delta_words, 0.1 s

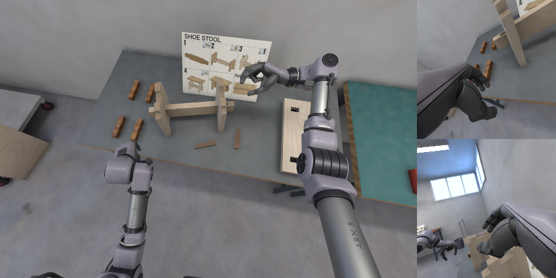R 135 488 385, -81 41 -41, -58 -47 67, 32, tips 15 23 124, 23 70 125, 5 70 125, -11 40 66, -27 38 60. L -300 712 198, 0 100 0, 41 0 -91, 46, tips 15 -16 124, 23 -78 125, 5 -78 125, -11 -40 66, -27 -38 60. Base. Camera 831, 0 93 36, 100 0 0

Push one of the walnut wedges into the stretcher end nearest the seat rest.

R right 2 up 2 near 1 tipnear 2 tipleft 1 close 1t500500500i500500500m500500500r500500500l500500499 L left 1 down 8 near 6 ccw 2 open 1i500500501m500500500r500500499l500500500 B500500500
